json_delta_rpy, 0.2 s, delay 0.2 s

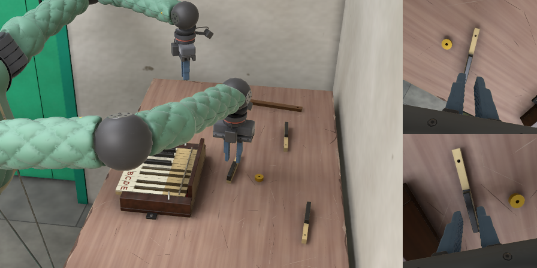R 798 138 58, 1 0 -100, 99 -14 0, 22. L 605 479 143, 0 0 -100, 35 -94 0, 15. Base. Camera 892 -1284 1024, -11 84 -53, 99 13 1

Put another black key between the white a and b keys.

{"right": {"position": {"x": 0.1, "y": 0.3, "z": -7.2}}}
